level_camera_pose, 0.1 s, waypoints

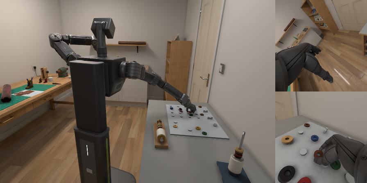R 480 604 1278, 2 90 44, 100 -1 -3, 16, tips 14 17 105, 13 56 105, 6 36 60, -8 34 53, -18 33 48. L -323 193 1498, 0 100 0, -38 0 -92, 81, tips 13 10 103, 18 -89 104, 3 -89 105, -11 -90 102, -24 -88 86. Base. Camera 626, 1 31 95, 100 -2 0
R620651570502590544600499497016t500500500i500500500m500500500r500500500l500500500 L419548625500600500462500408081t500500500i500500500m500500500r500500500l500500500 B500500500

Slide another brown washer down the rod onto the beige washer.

R621648569502590544600499497001t499509498i501493499m500500498 B501500499
